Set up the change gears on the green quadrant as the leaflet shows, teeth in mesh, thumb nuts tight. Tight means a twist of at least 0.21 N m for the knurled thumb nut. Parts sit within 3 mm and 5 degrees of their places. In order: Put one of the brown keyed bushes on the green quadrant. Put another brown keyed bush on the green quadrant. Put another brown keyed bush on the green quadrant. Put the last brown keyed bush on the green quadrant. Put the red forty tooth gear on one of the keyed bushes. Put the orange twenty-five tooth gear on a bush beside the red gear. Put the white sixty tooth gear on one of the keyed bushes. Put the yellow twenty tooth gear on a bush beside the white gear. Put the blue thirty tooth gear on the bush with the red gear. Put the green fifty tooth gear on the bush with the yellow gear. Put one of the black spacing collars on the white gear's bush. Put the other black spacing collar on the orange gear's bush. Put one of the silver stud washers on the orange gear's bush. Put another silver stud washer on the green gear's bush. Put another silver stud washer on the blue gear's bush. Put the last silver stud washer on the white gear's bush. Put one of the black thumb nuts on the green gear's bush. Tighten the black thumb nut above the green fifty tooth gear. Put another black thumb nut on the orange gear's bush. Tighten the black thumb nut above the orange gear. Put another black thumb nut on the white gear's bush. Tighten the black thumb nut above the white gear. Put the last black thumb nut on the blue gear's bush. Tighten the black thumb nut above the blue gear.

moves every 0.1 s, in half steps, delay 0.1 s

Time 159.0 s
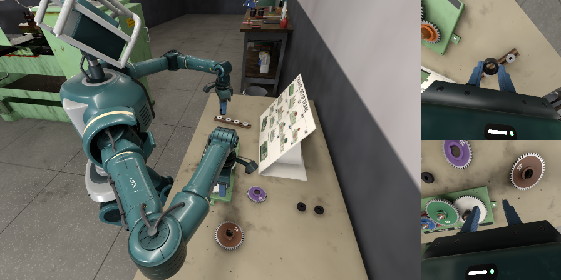C542 R507644353501600500484500401050e475589284 L511644464501600500464500593032e453595507

L509500405500422500500e544496442
L509500405500422500500e542500438
L508500407500424500500e539502435
L508500412500430500500e532498439
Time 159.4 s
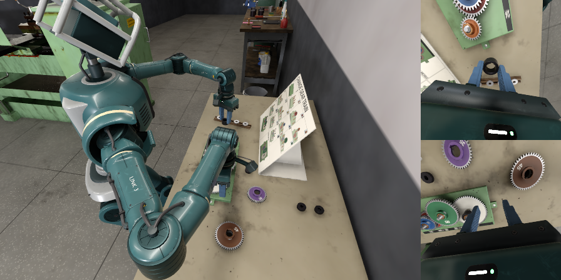C542 R507644353501600500484500401050e475589284 L514644443500600500418500558032e462595494

Re500500500 L507502422499440499500e528500443
L505504443499458499500
L504506467500478500500
L501506487500490500500
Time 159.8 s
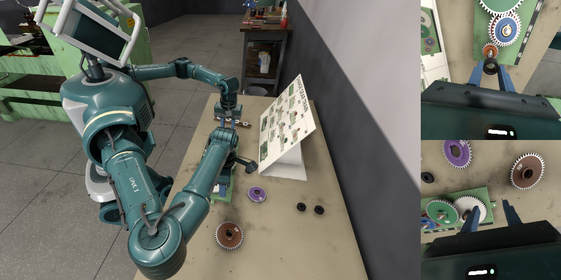C542 R507644353501600500484500401050e475589284 L515645428500600499403500523032e466595484

hold
L500500500
hold
hold
hold
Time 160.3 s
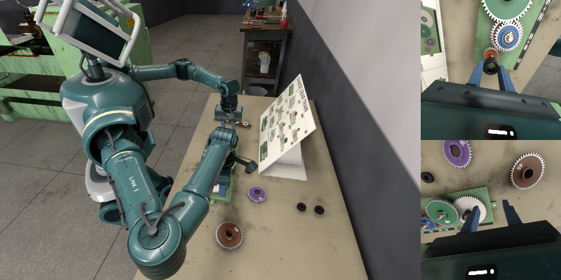C542 R507644353501600500484500401050e475589284 L515645427500600499402500520032e467595484

L500518500
L499536499
L499536499
L500530500
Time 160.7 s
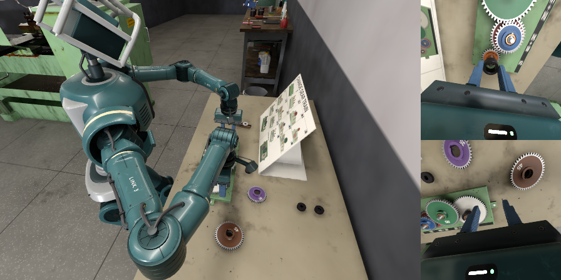C542 R507644353501600500484500401050e475589284 L515651427500600499402500520032e466598484

L500528500
L500528500
L500516500
L500504500
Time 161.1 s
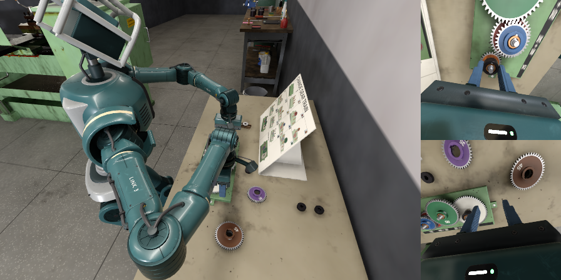C542 R507644353501600500484500401050e475589284 L515656427500600499402500520032e466601484

hold
hold
hold
L500502500500500500518
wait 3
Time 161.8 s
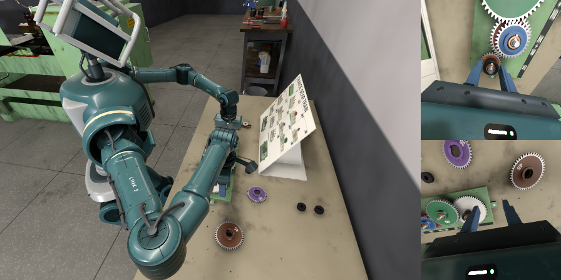C542 R507644353501600500484500401050e475589284 L515657427500600499402500520046e466601484

hold
hold
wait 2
L500478500
L500458503500504500500
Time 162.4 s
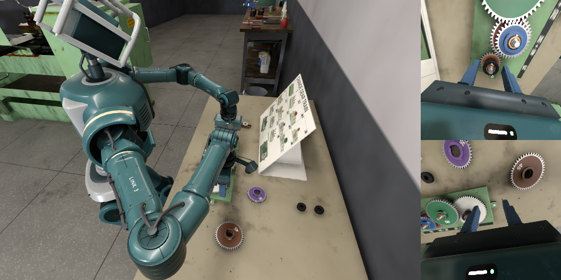C542 R507644353501600500484500401050e475589284 L515655427500600499402500520050e466600484

L501454518500522500500
L503460537500542500500
L504474552500560500500
L505490561500572500500
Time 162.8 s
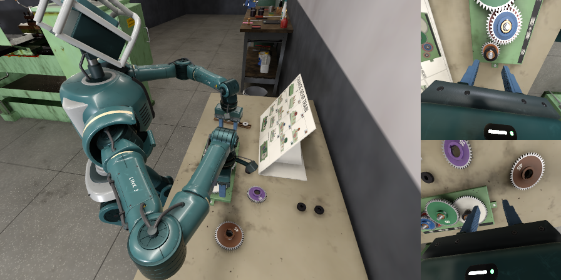C542 R507644353501600500484500401050e475589284 L515646434500600499412501548050e465595489

L506498565500578500500
L506500565500578500500
L506500565500578500500
L506500565500578500500
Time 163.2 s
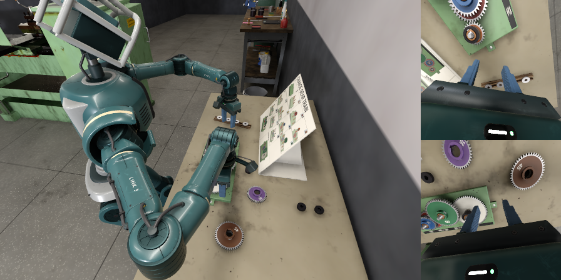C542 R507644353501600500484500401050e475589284 L517646448500600499454501589050e460595498

L506500565500578500500
L505502566500578500500
L505506572501578499500
L506514576501576499500
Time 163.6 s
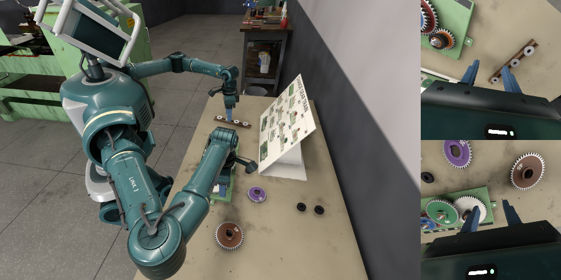C542 R507644353501600500484501401050e475589284 L518647463501600499511501599050e455594505

L506532579501558501500
L507544575501538501500
L506538554500520500500
L503524531500508500500
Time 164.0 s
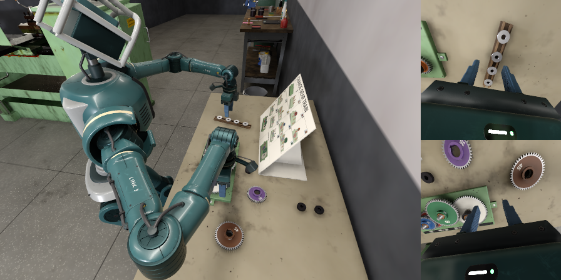C542 R507644353501600500484500401050e475589284 L519654478500600499542501591050e451597510

L501512513
hold
hold
hold
hold
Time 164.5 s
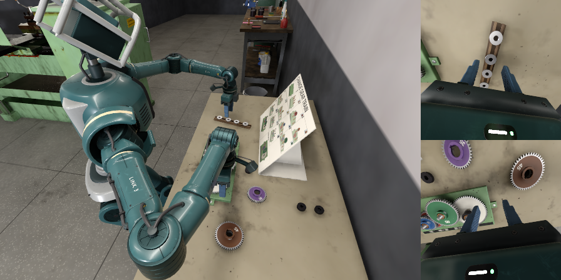C542 R507644353501600500484500401050e475589284 L520656480500600499543501590050e451598510

L499524499
L499548499
L500552500
L500538500501500499500
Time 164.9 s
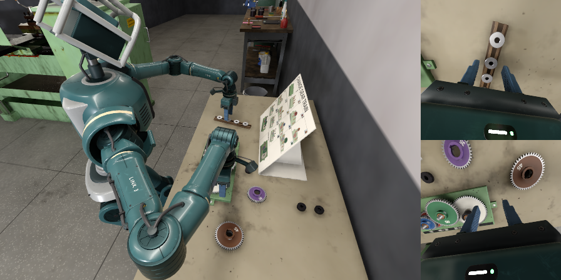C542 R507644353501600500484500401050e475589284 L519664480500600499543501590050e451602509

L499520499
L500506500
hold
L500500500500500500460
L500500500500500500460
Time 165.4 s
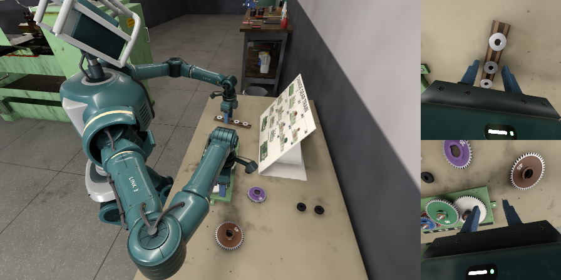C542 R507644353501600500484500401050e475589284 L519666480501600500543500590050e451603509

L500500500500500500460
L500500500500500500460
hold
hold
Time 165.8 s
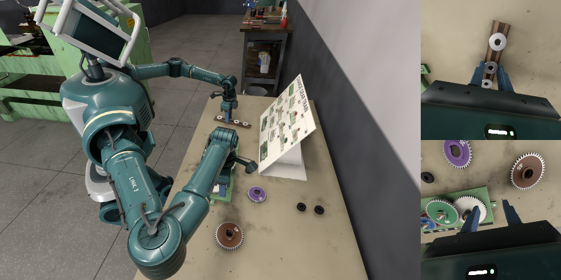C542 R507644353501600500484500401050e475589284 L519666480501600500543500590027e451603509

hold
hold
L500480500
L500456497
L499430484
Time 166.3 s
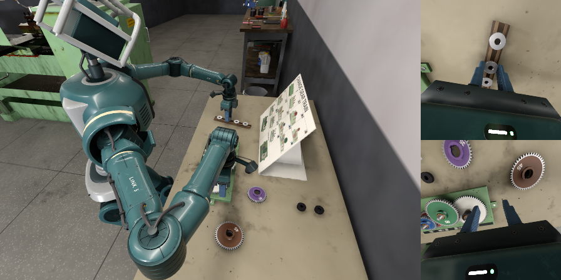C542 R507644353501600500484500401050e475589284 L519662480501600500543500590027e450601510

L497418466
L495434434500496500500
L494460407
L492482394499496501500
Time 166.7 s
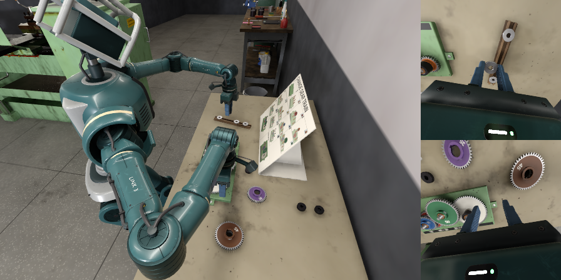C542 R507644353501600500484500401050e475589284 L518648466501600500541500591027e454595506

L490494388499494501500
L490500385500494500500
L491502387499494499500
L491502398
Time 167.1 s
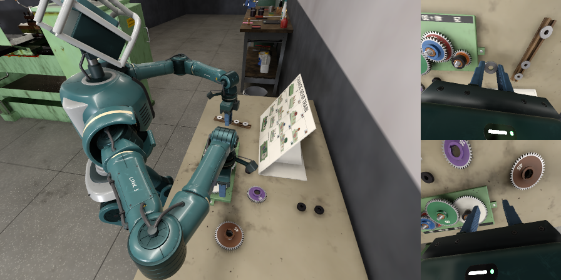C542 R507644353501600500484500401050e475589284 L516647441501600499537500593027e462595494

L493504411499496501500
L495506439
L497506466
L500504486
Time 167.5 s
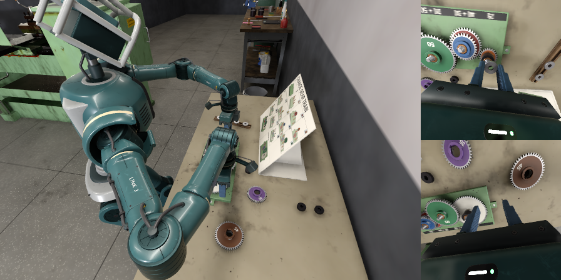C542 R507644353501600500484500401050e475589284 L515648427500600499535501594027e466596485

hold
L500500500
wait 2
L500508500501500499500
L500518500
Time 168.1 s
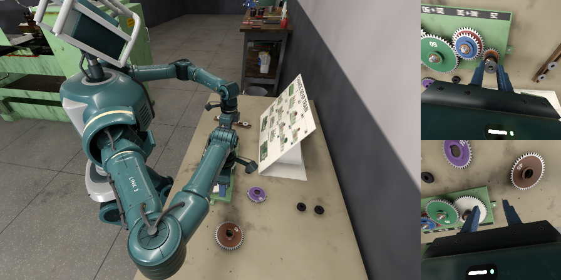C542 R507644353501600500484500401050e475589284 L515649427500600499535501594027e466596484

L499520499
L499520499
L500518500
L500514500
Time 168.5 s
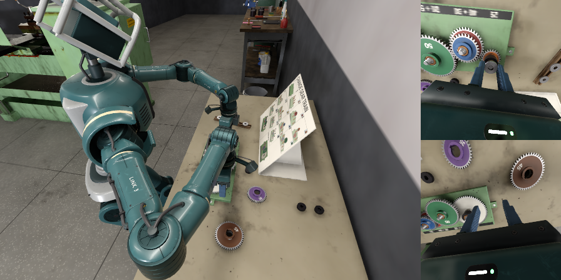C542 R507644353501600500484500401050e475589284 L515653427500600499535500594027e466598484

L500508500
hold
hold
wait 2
L500502500500500500523
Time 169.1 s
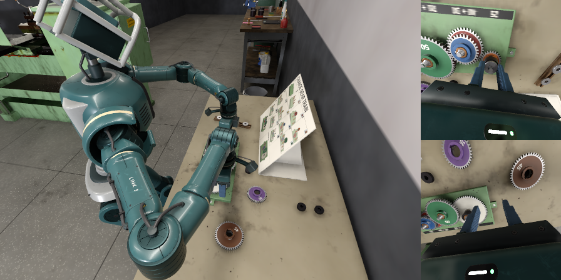C542 R507644353501600500484500401050e475589284 L515654427501600500535500594027e466599484

hold
hold
hold
hold
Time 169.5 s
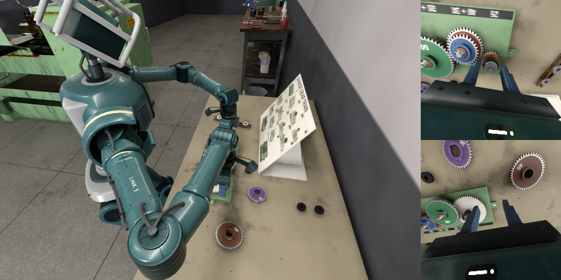C542 R507644353501600500484500401050e475589284 L515655427501600500535500594050e466599484

hold
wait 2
L500480500
L500460508
L496460541
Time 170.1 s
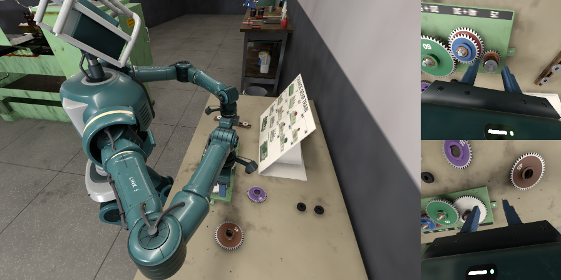C542 R507644353501600500484500401050e475589284 L515650427501600500535500594050e466596485

L489470576500504500500
L488482603499506501500
L485494612499506501500
L485502612501504501500
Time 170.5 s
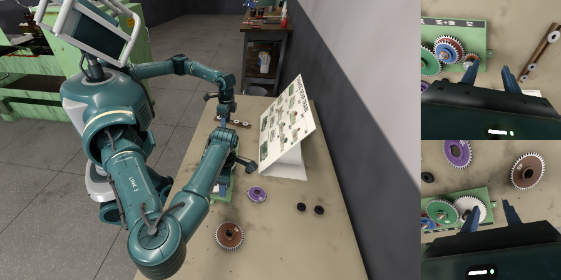C542 R507644353501600500484501401050e475589284 L512646448501600499539501592050e458594501

L486502613501504501500
L486510613500506500500
L485520609500506500500
L488532598
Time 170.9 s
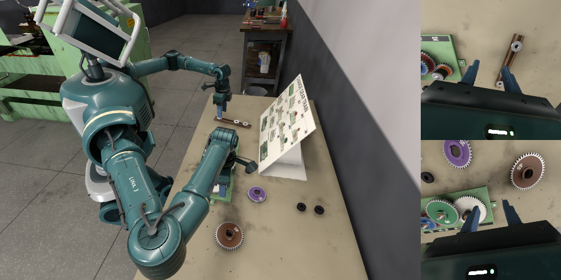C542 R507644353501600500484501401050e475589284 L509648472501600499542501591050e446595514

L490540581
R500500500 L493536555
L496522533
L499510513500500500500
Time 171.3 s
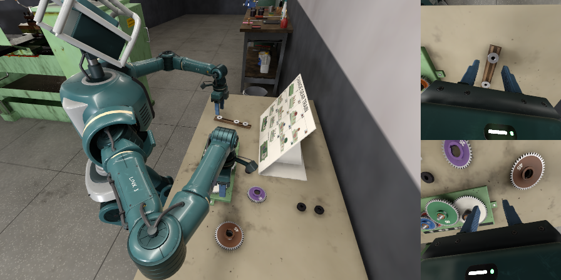C542 R507644353501600500484500401050e475589284 L507655485501600499542501591050e440598519

hold
hold
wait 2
L501524499
L501548499501502501500
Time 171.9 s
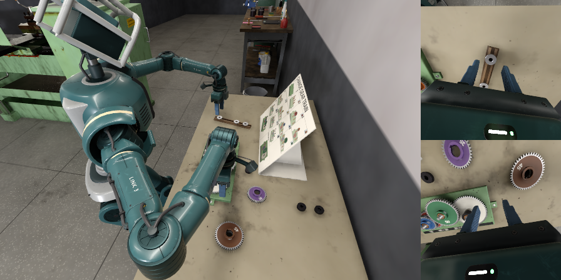C542 R507644353501600500484500401050e475589284 L507656486501600499542500591050e440599519

L500552500
L500538500
L500520500
hold
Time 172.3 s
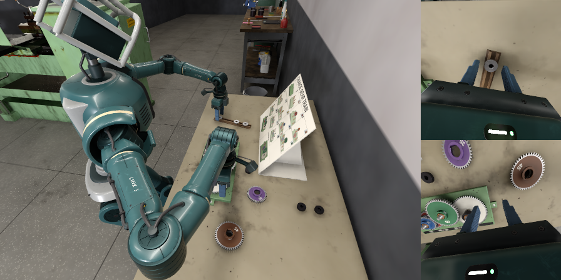C542 R507644353501600500484500401050e475589284 L508666486500600500543500590050e441603518

hold
L500500500500500500460
L500500500500500500460
L500500500500500500460
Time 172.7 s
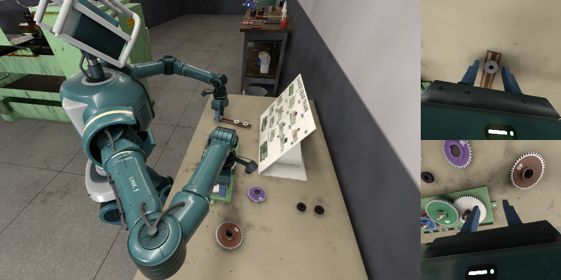C542 R507644353501600500484500401050e475589284 L508666486500600500543500590040e441603518

L500500500500500500460
hold
hold
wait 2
L500476500
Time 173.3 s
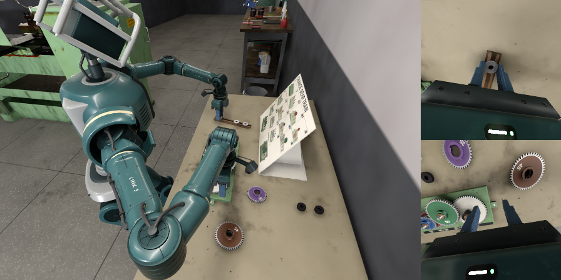C542 R507644353501600500484500401050e475589284 L508666486500600500543500590027e441603518

L500448500
L500420500499500499500
L499408501
L500424500
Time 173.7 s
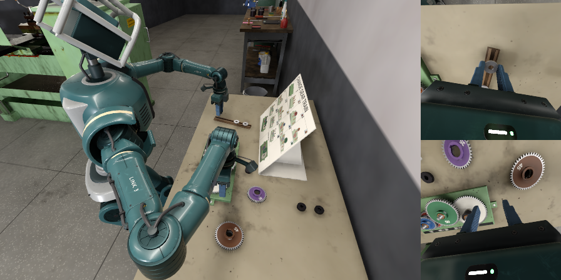C542 R507644353501600500484500401050e475589284 L507653486501600499543500590027e440596520

L500454500
L500480500
hold
hold
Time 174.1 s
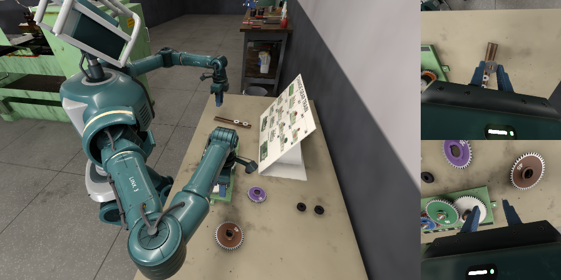C542 R507644353501600500484500401050e475589284 L507644486501600499543501590027e440594520

hold
B500502497
B499505491
B499508484
L500500500 B498511478
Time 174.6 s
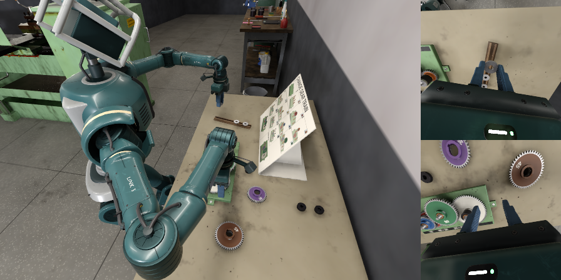C542 R505644352501600500481500402050e471589284 L509644485501600499546501589027e442594520

B498514472
B498517465
B497519459
B497522454
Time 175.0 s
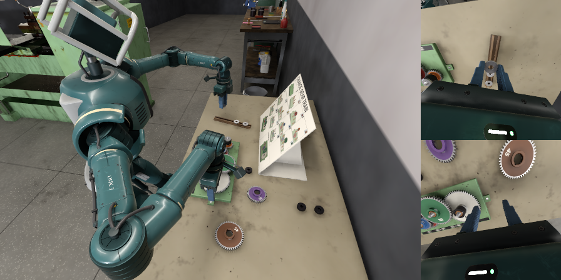C542 R496644348501600500471500404050e455589284 L513645479500600499555501584027e451594522

B497525450
B497528445
B496530440
B496531436
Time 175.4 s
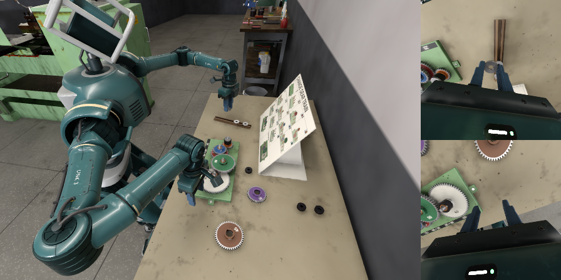C542 R480644344501600500455501411050e430589288 L520645471500600499568501573027e466594523

B496533432
B497535429
B496537426
B496537425
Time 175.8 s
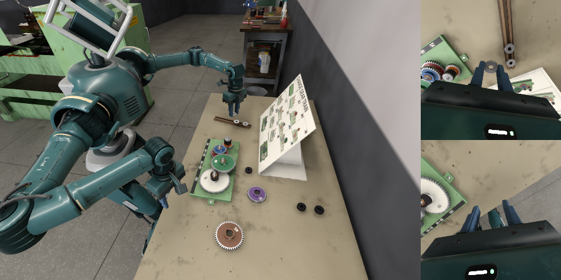C542 R459644343501600500437501422050e398589299 L525645458500600499582501557027e484594520

B496538423
B496539422
B496539421
B496539421
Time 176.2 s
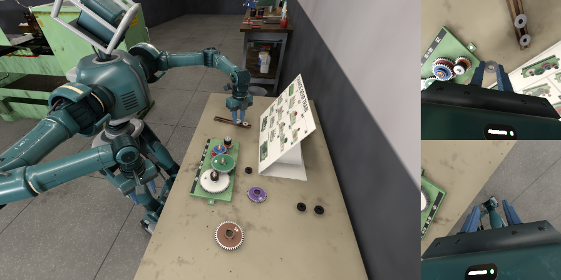C542 R437644347501600500420501440050e367589318 L528644443500600499593501536027e503594513

B497539421
B497538422
B496538423
B496537426
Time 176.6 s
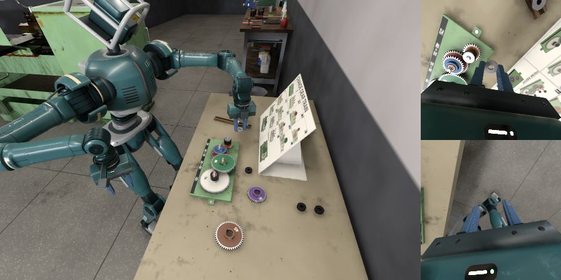C542 R416644356501600500408501460050e341589345 L528645427499600499599501512027e520594502

B496535428
B496534431
B496532435
B497530439
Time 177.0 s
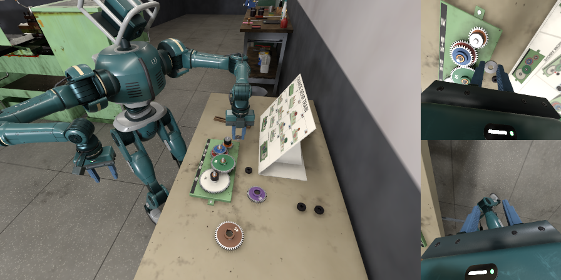C542 R399644368501600499402501481050e324589374 L524644414499600499600501491027e532594488

B497528443
B497526447
B497523452
B497520458
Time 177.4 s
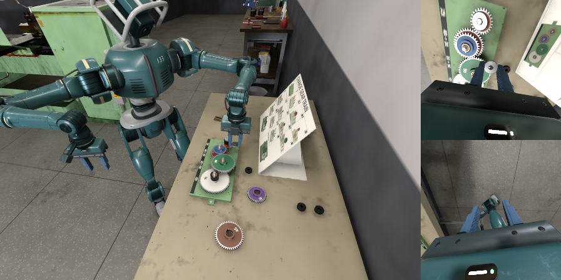C542 R389644379501600499400501497050e315589397 L519644404499600499597501475027e540594476

B497518464
B498515470
B498512476
B499509482
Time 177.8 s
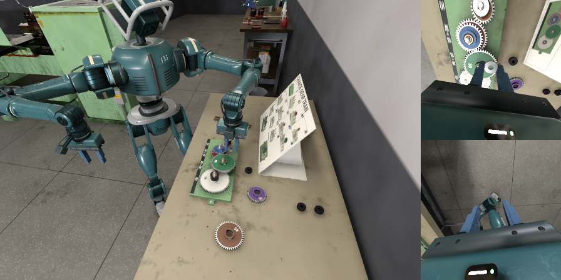C542 R384644387500600499400500507050e312589412 L516644399499600499594501465027e543594469

B499506488
hold
hold
hold
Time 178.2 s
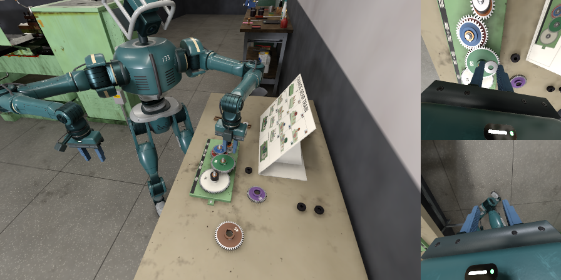C542 R382644389500600499400500509050e312589415 L515644398499600499593501463027e544594467

hold
hold
L484508490500492500500
L467516481500486500500
L466518479500488500500
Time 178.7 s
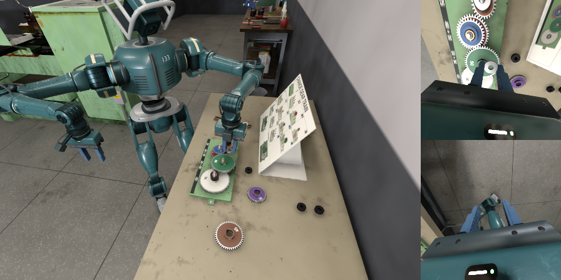C542 R382644389500600499400500509050e312589415 L513646396499600499594501467027e542595464

L476516484500492500500
L489508491
L497502497
hold
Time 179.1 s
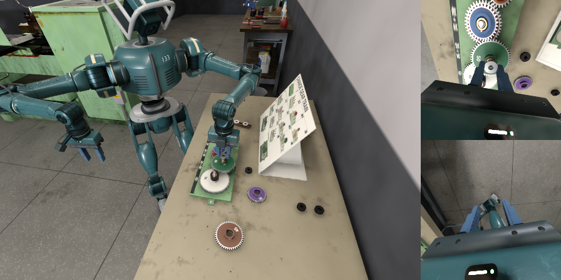C542 R382644388500600499400500509050e312589415 L508648393499600500596501472027e540596462

hold
hold
L498510501
L498520501
L500522500
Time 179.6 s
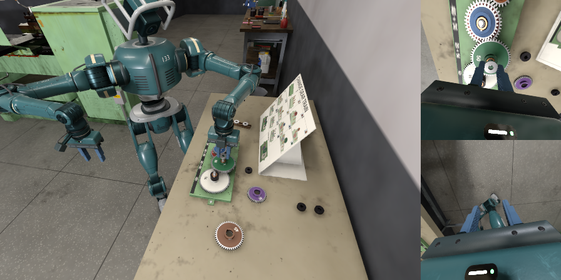C542 R382644389500600499400500509050e312589415 L508650394499600500596501472027e540597462

L499520498
L500518500
L500514500
L500508500
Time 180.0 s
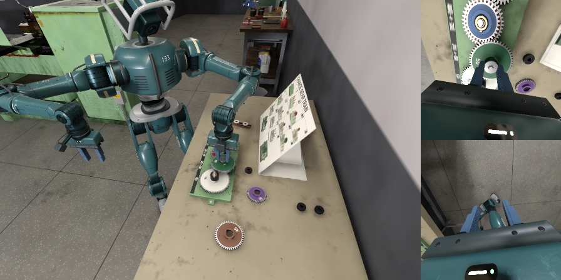C542 R382644388500600499400500509050e312589415 L508654393499600500596501472027e540598462

hold
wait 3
L500502500500500500523
hold
hold
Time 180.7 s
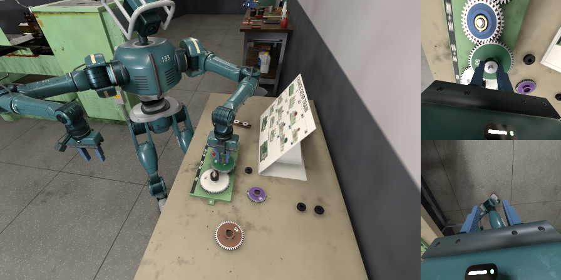C542 R382644389500600499400500509050e312589415 L508654393499600500596501472032e540599462

hold
L500500500
hold
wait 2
L500482500
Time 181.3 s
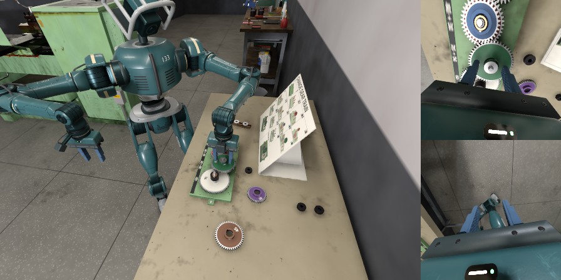C542 R382644389500600499400500509050e312589415 L508655393499600500596501472050e540599462

L502462506500496500500
L515460535500480500500
L528468566500462500500
L541482589500448500500
